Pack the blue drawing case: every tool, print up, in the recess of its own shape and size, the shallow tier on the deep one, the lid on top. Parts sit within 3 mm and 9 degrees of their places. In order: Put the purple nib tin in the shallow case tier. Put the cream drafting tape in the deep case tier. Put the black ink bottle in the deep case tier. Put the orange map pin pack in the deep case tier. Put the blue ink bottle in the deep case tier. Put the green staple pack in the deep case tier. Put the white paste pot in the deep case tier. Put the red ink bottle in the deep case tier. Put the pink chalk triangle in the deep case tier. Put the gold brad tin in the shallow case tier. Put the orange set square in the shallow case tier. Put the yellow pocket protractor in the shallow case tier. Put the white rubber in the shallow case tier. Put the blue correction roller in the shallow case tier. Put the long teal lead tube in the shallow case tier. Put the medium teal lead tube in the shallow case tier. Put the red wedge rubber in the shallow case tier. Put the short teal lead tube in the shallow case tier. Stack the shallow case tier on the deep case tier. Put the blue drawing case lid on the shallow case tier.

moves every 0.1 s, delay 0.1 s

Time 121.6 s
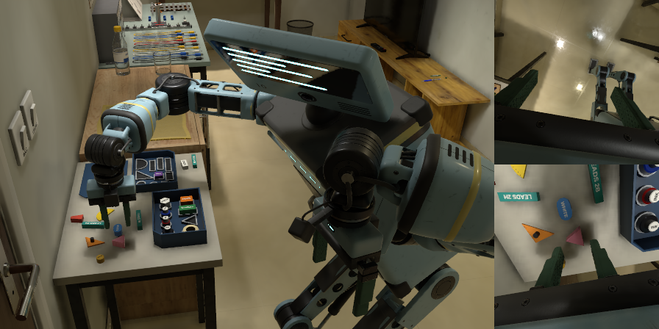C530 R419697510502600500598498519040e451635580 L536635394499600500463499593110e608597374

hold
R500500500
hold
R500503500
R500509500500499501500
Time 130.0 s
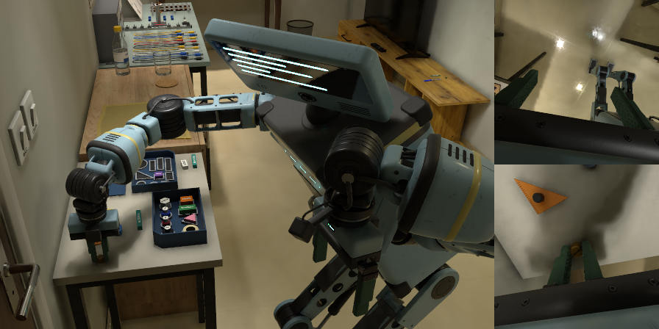C530 R411710494500600500598500517017e448643560 L536635395499600500463499593110e608597374

R500489500
R500477501
R502467508
R504464518
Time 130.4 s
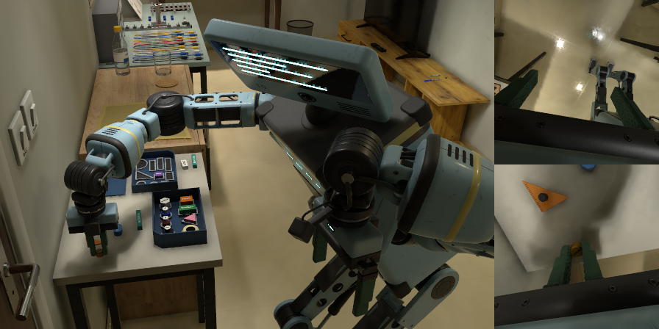C530 R411703494500600500598500517017e448641560 L536635395499600500463499593110e608597374

R508474535e503483536
R511489550
R514498560
R515500563
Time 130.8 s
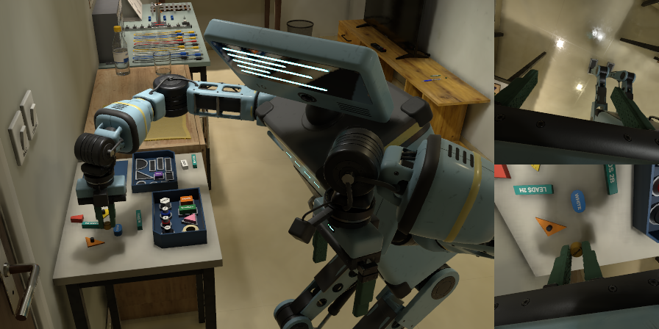C530 R415694511500600500599500517017e450634575 L536635395499600500463499593110e608597374

R515500564
R515500564
R515501564501500499500
R515501565
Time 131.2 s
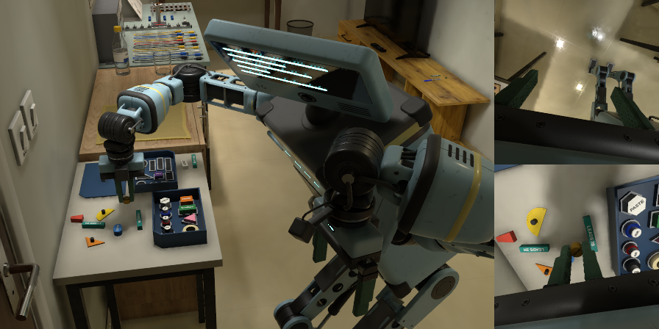C530 R422694538500600500598500517017e460635601 L536635395499600500463499593110e608597374

R515500564
R515501563
R513506556
R511511547
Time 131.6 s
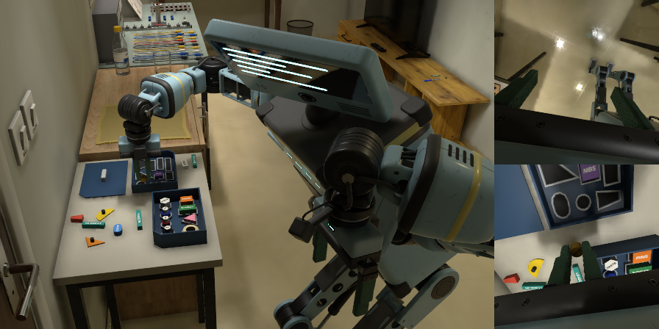C530 R429695565501600500599499517017e476636621 L536635395499600500463499593110e608597374

R507513531
R504512517
R501508506
hold
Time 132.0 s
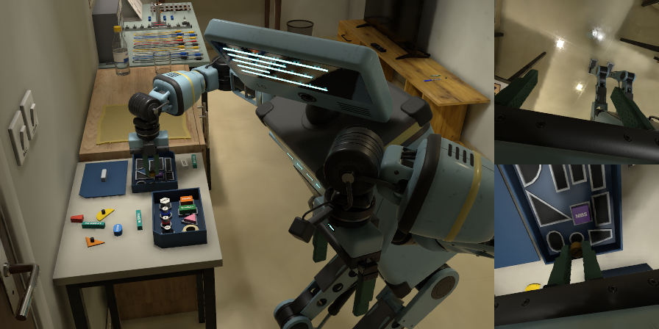C530 R432700577501600500598499517017e487638629 L536635395499600500463499593110e608597374

hold
hold
R500506499
R500513498
R500515499
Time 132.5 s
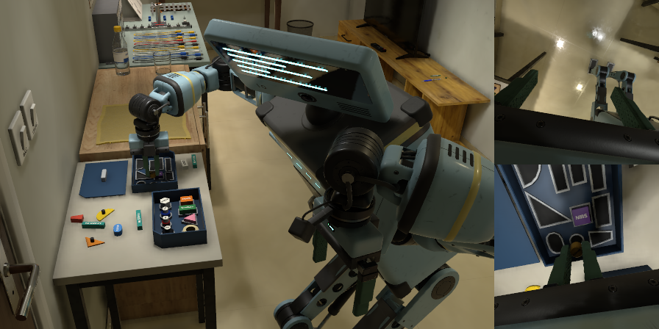C530 R432701577501600500598499517017e487638629 L536635395499600500463499593110e608597374

R500514500
R500512500499500500500
R500509500
R500505500
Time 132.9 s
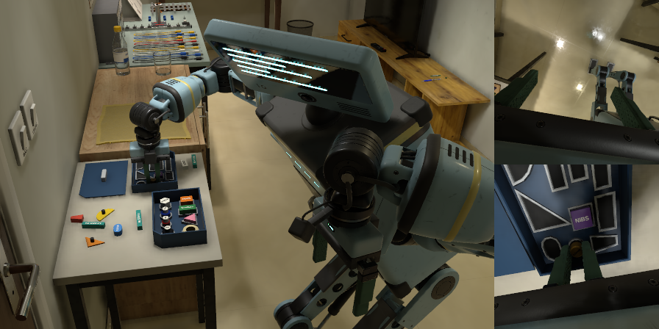C530 R432707576501600500598499517017e486639628 L536635395499600500463499593110e608597374

hold
hold
R500501500500500500510
hold
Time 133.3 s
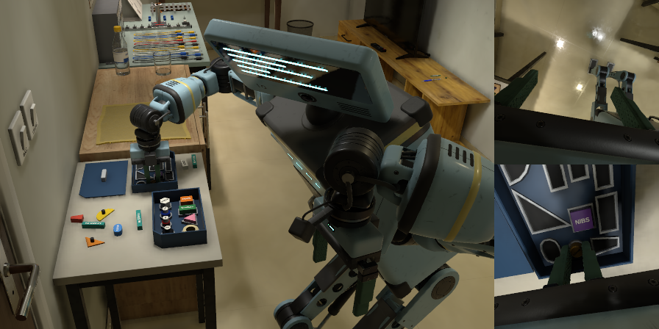C530 R432708576501600500598499517017e486639628 L536635395499600500463499593110e608597374

hold
hold
R500494500
R500483500
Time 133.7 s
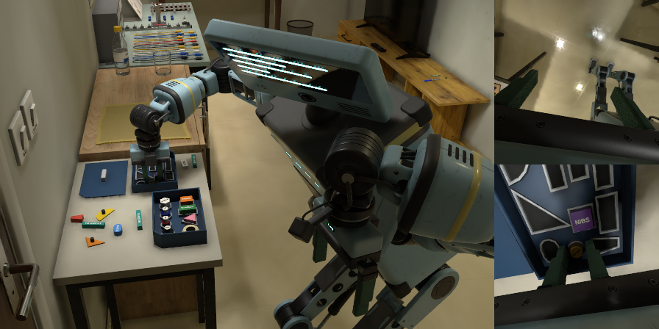C530 R432708576501600500598499517027e486639628 L536635395499600500463499593110e608597374

R498474496
R495471489500499500500e491493495
R489477476500497500500e480493486
R481489461500496500500e467493475
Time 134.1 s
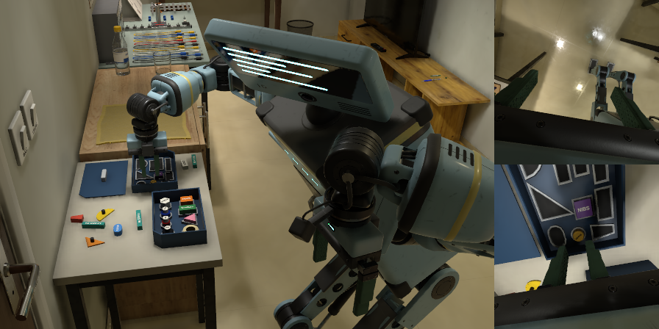C530 R430697573501600500598499518027e485637628 L536634395499600500463499593110e608597374

R476499449501495499500e458497463
R474500442501494500500e457498457
R474501440500493500500e460498453
R473500440500493500500
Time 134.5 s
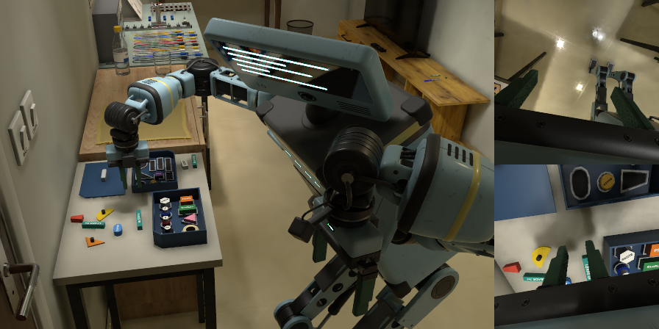C530 R420696551501600501596498526027e469636613 L535635395499600500463499593110e608597374

R473499440500494501500
R473500439499494501500
R475505443499494500500
R478513450500494500500
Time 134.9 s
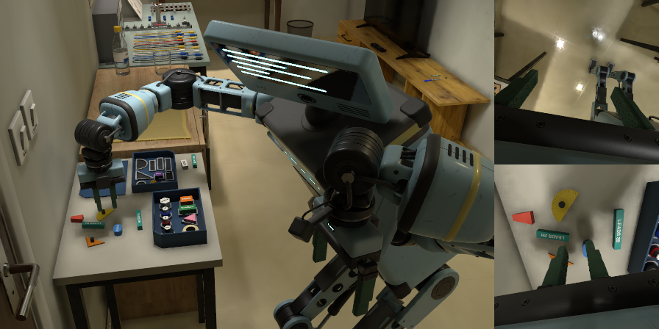C530 R407696526501600500594499535027e454635590 L536635395499600500463500593110e608597374

R483517464500496501500
R489517478
R495512492499499501500
R498506498
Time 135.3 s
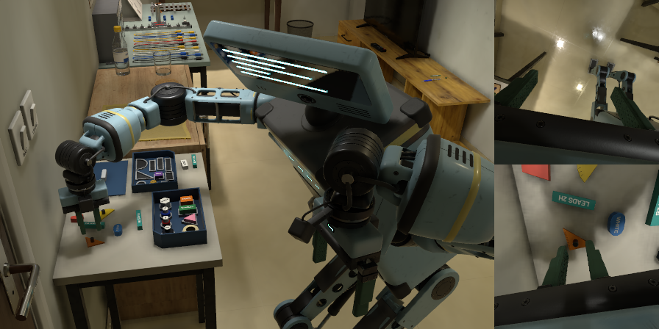C530 R401703512501600501592499540027e449639571 L535635394499600500463499593110e608597374

hold
R500500500
hold
R500503500
R501509501
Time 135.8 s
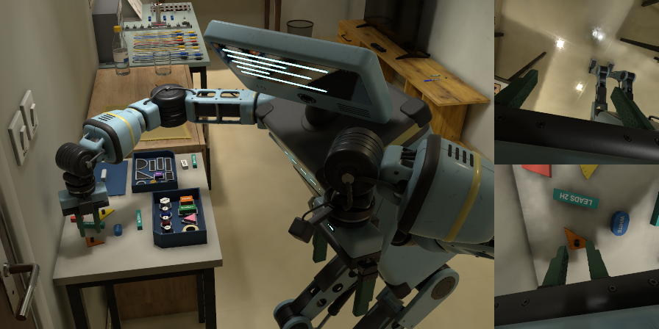C530 R401704512501600500591499540027e449640571 L536635395499600500463499593110e608598374

R501513500
R500513500
R500510500
R500507500
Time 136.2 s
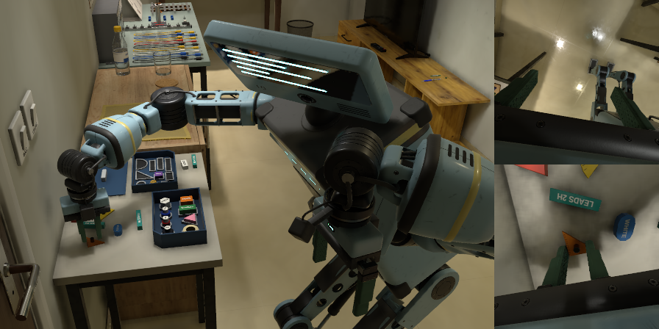C530 R401709512501600500592499540027e449642571 L536635395499600500463499593110e608598374

R500503500500500500473
hold
hold
hold
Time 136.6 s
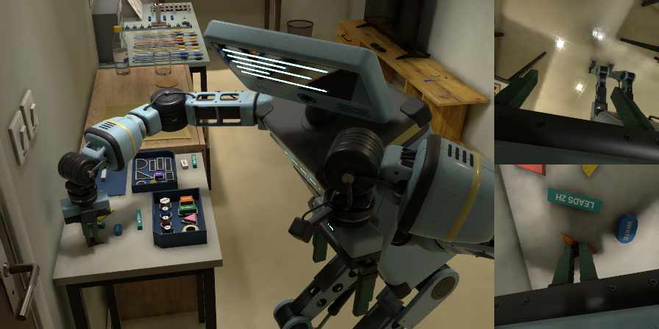C530 R401710512501600500591499540009e449643570 L536635395499600500463499593110e608598374

R500494500
R500483500
R501471504
R503463511e502479513
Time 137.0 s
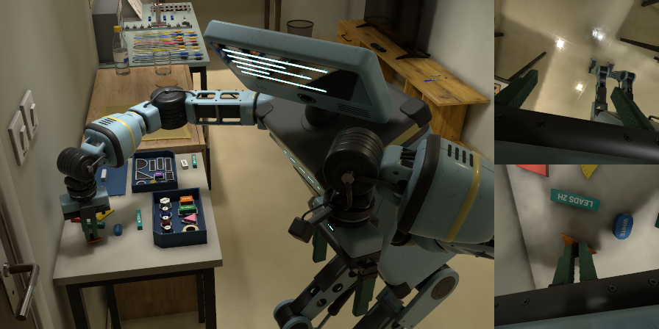C530 R401705512501600500591499540008e449641571 L535635395499600500463499593110e608598374

R505468524500502500500
R509482539501504500500
R512495552501505499500
R513499557500505499500
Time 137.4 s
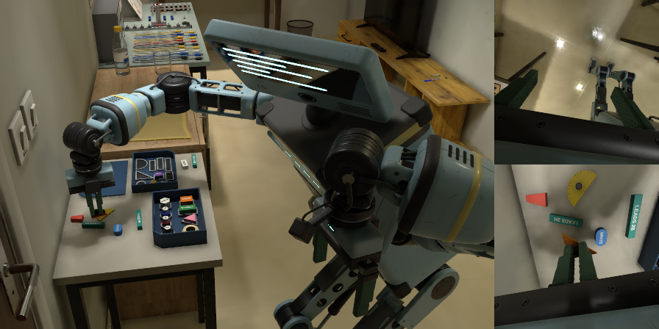C530 R404694524500600501593500537008e451635581 L536635394499600500463499593110e608597374

R514500559500506499500
R514500559500506500500
R514500560500505500500
R514500560500505499500
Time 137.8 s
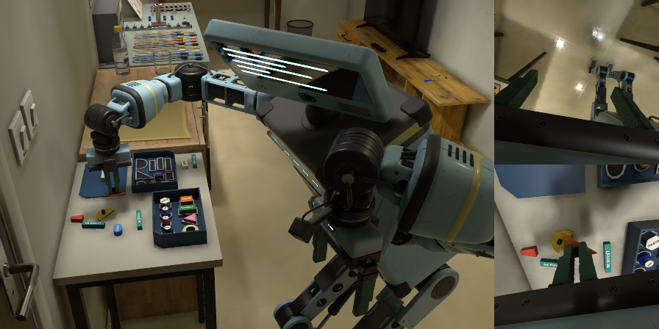C530 R411694550500600500596500529008e461635603 L536635395499600500463499593110e608597374

R514500559500506499500
R514500559501506500500
R513503555501505500500
R511508549500504500500
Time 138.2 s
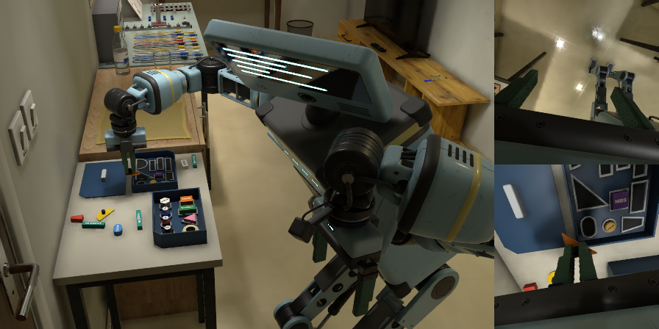C530 R417694575501600500598499521008e475636620 L536635395499600500463499593110e608597374

R508512537500503500500
R505513522500502500500
R502510509
hold
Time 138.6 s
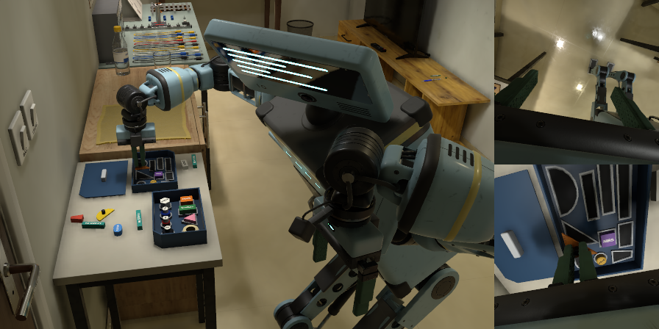C530 R420699588501600500598499517008e485638628 L536635395499600500463499593110e608597374

hold
R500500500
hold
R500504500
R500510499500501500500
R499515499
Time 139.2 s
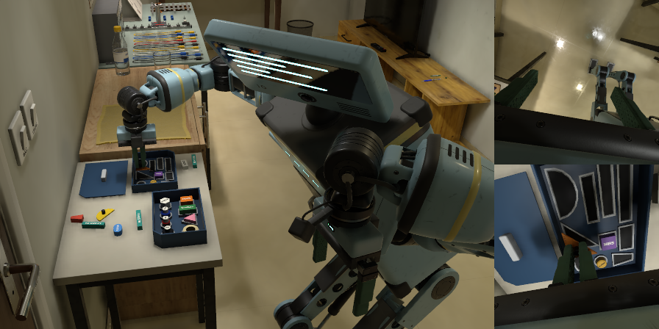C530 R420700589501600500598499517008e486638628 L536635395499600500463499593110e608597374

R499516500
R500514500
R501510500
R500507499
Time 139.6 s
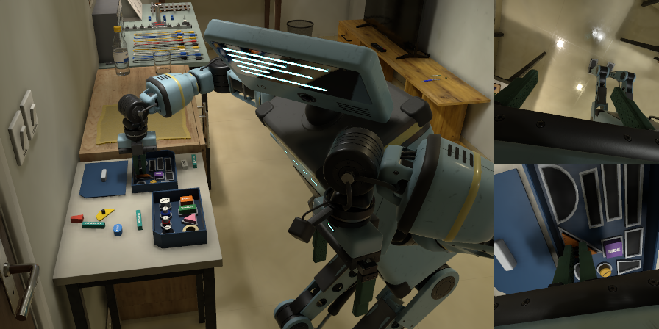C530 R420707589501600500599499516008e485639627 L536635395499600500463499593110e608597374

hold
R500501500
hold
hold
R500501500500500499510
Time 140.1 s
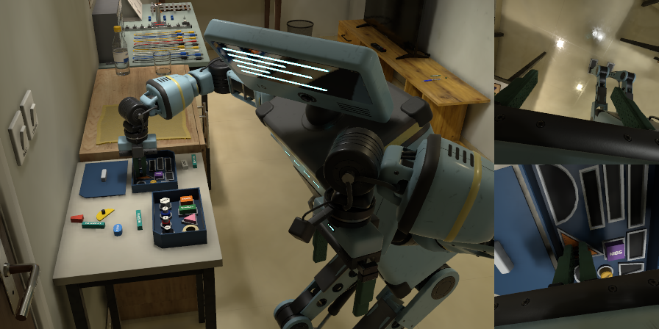C530 R420708588501600500599499516008e485639627 L536635395499600500463499593110e608597374

hold
hold
hold
R500495500
R500484500
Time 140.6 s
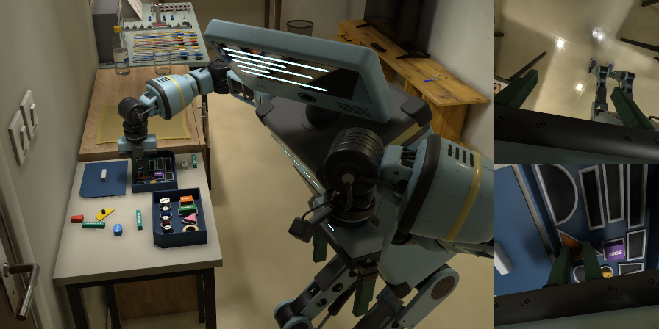C530 R420708588502600500599498516018e484639627 L536635395499600500463499593110e608597374

R500478500
R500479500e501493502
R498485497500497500507
R496493490500493500500
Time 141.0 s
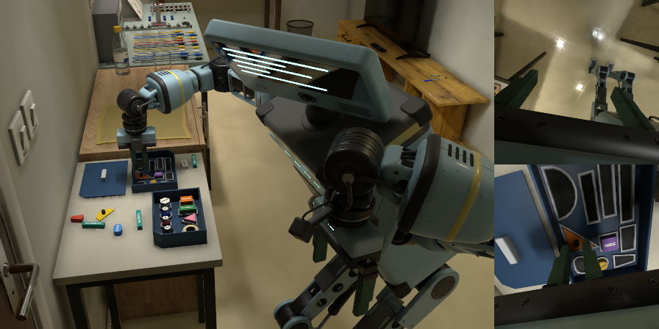C530 R420701588502600500599499516018e485638627 L536635395499600500463499593110e608597374

R492499478500485500500
R486500464500475500500
R481500454500467500500
R479500449500463500500
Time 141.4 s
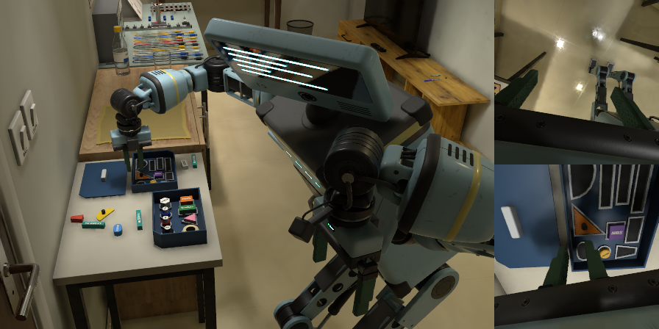C530 R417699579501600500593499538025e479637623 L536635395499600500463499593110e608597374

R479500446500462500500e466497463
R479500446500461500500e467497459
R480502449500464500500e472499460
R483507456500469500500e478502464
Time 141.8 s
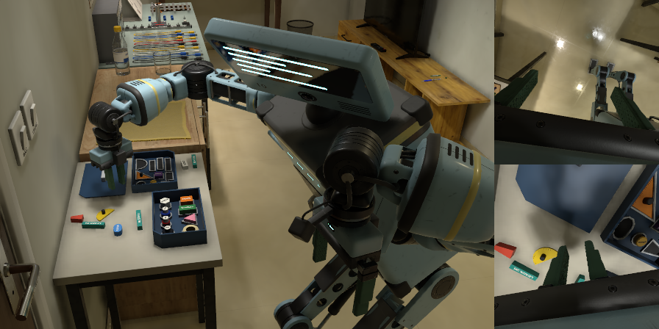C530 R407699557502600500558499582025e464636607 L536635395499600500463500593110e608597374

R487509467499476501500
R492510481499486501500
R497509492500493500500
hold
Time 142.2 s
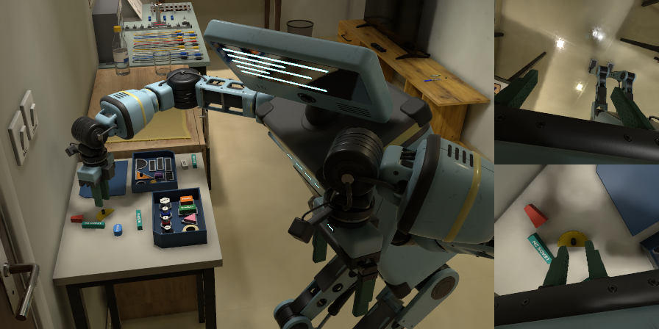C530 R401702543501600500526499597025e456638595 L535635394499600500463499593110e608597374

R499501499
hold
R500500500
R500503500
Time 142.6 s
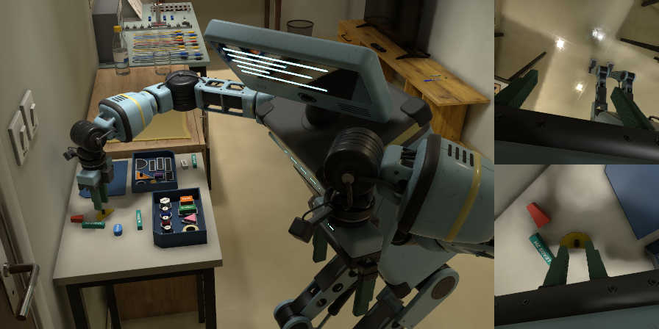C530 R401704542502600501523499597025e456638594 L536635395499600500463499593110e608597374

R500508500499501501500
R500512500
R500514500
R500511500
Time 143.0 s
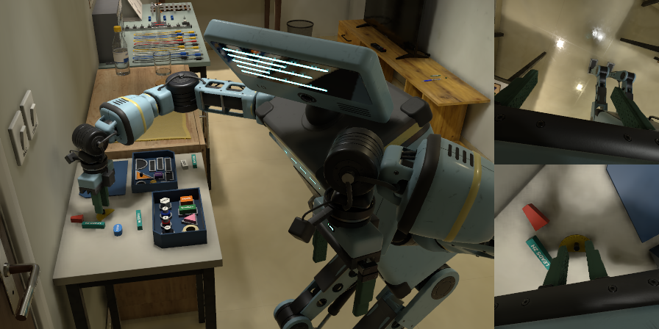C530 R401707542501600500524500597025e456640594 L536635395499600500463499593110e608597374

R500506500
R500503500500500500474
R500501500
hold
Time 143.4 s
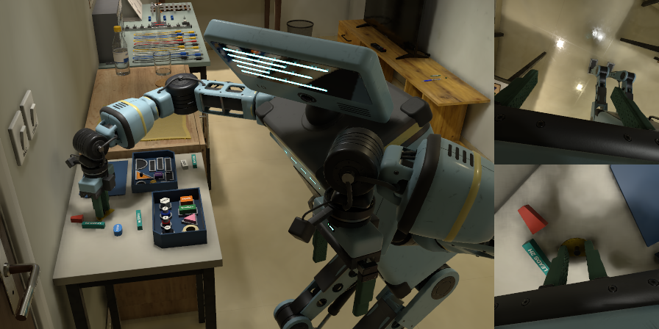C530 R401710542501600500524500597017e456641594 L536635395499600500463499593110e608597374

hold
hold
hold
R500494500
R500483500
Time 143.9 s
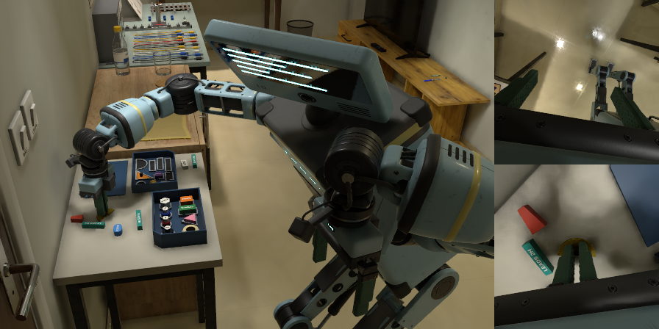C530 R401710542501600500524500597008e456641594 L536635395499600500463499593110e608597374

R501473503500503500500
R502468508500509500500
R504474518500519500500
R507488529500530500500
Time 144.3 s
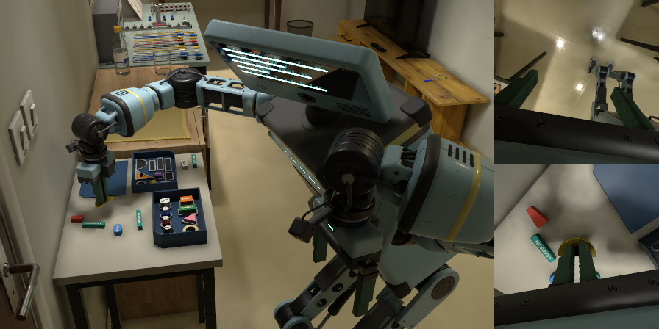C530 R402698544500600500533500594008e457637596 L536635394499600500463499593110e608597374

R509498537500539499500e516497527
R509500541500545499500e520497529
R510500543500547499500e520498528
R511501543500547499500
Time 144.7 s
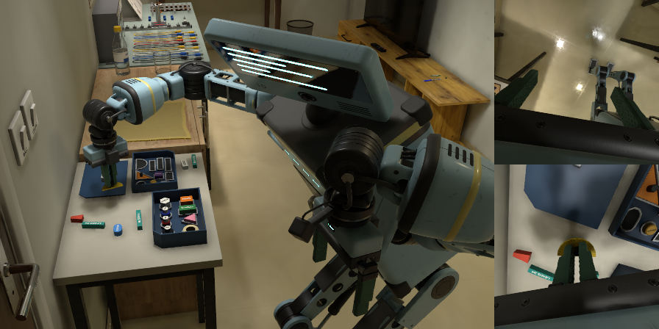C530 R405696560501600499580500559008e464636607 L536634395499600500463499593110e608597374

R511501543500547500500
R510499542500546500500
R510500543501547499500
R510500543501547499500
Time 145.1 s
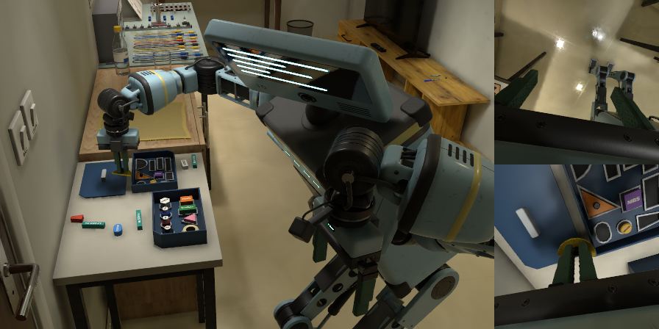C530 R410697579501600499600499494008e474636618 L536635395499600500463499593110e608597374

R510501543500547500500
R510501542500546500500
R509501539500543500500
R508504535501539500500
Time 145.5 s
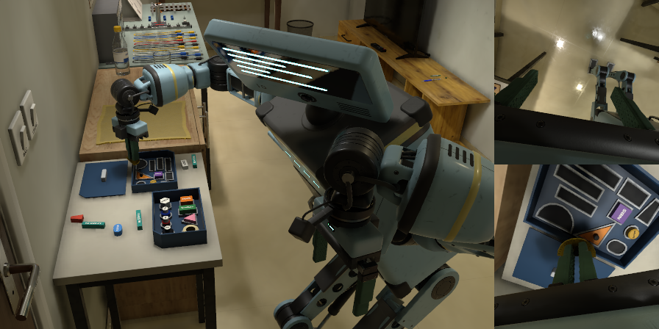C530 R415697597501600499573499431008e484637627 L536635395499600500463499593110e608597374

R506507526501529500500
R503508515500517500500
R501507507500508500500
R500504502500503500500
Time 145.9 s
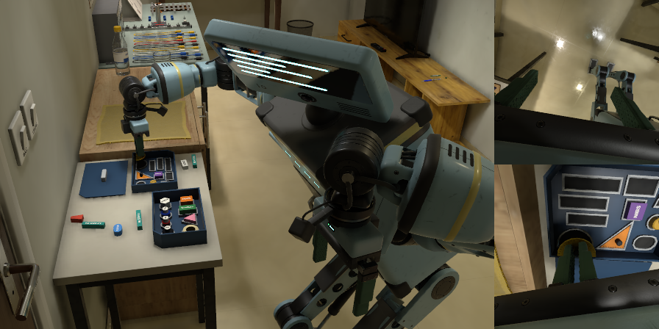C530 R417700606501600500543499410008e489638630 L536635395499600500463499593110e608597374

R500501500
hold
hold
R499506499
R499512499
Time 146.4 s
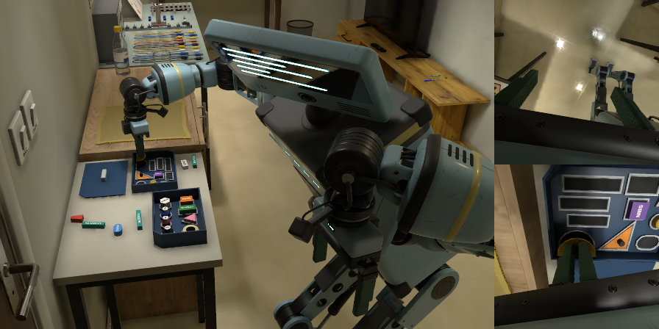C530 R417700607501600500541499409008e489638630 L536635395499600500463499593110e608597374

R500515500
R500514500
R500511500
R500509500
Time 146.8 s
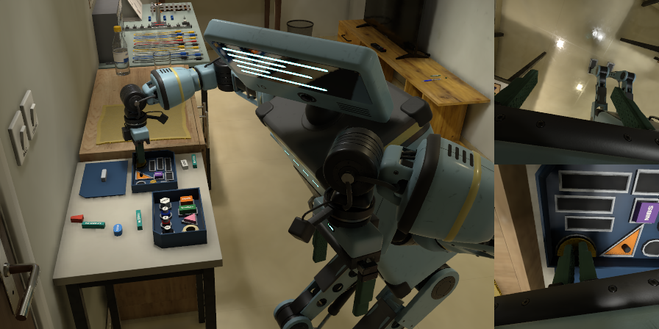C530 R417706606501600500542499409008e489639630 L536635395499600500463499593110e608597374

hold
hold
hold
R500501500500500500510
hold
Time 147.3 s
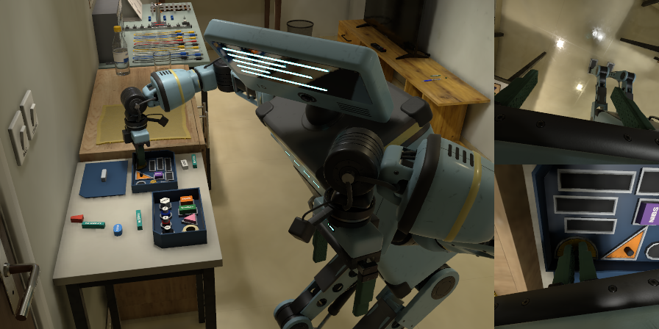C530 R417708606501600500542499409008e488639630 L536635395499600500463499593110e608597374

hold
hold
R500494500
R500483500
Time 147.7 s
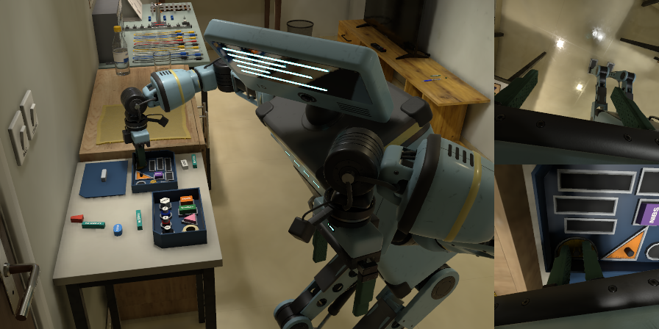C530 R417708606501600500542499409018e488639630 L536635395499600500463499593110e608597374

R504476501
R510476501500501500500
R521482500500502500534
R535491501500504500500
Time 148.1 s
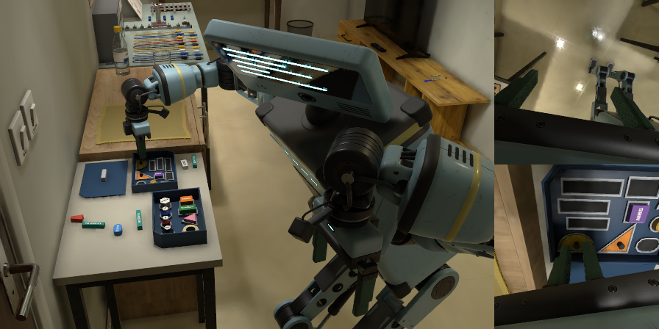C530 R419700607501600500541500409018e491638631 L536635395499600500463499593110e608597374

R546498502500505500500e539502517 Le500499500
R552501502500506500500
R550502500500506500500
R546505501500505499500
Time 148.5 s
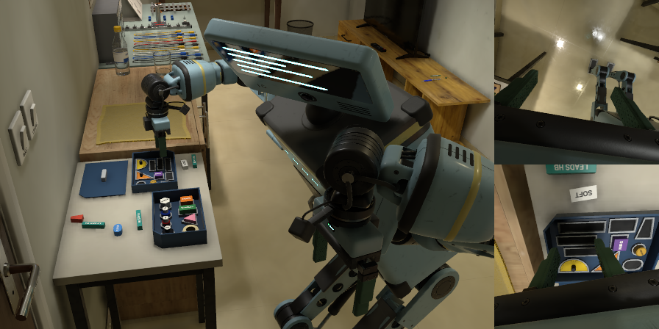C530 R440698607500600500534500406052e511638639 L536635395499600500463499593110e608597374

R534507501500504499500
R519509501
R509508500
hold
